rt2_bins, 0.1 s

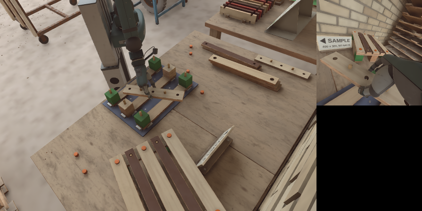R 172 -474 1009, 35 -10 -93, -28 -96 0, 33, tips 16 14 124, 15 79 126, 6 45 63. Base. Camera 244 -1162 1738, -5 63 -77, 99 -6 -12

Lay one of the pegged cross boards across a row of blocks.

0 128 128 128 128 128 128 208 128 128 128 128 128 128 128 128 128 143 128 119
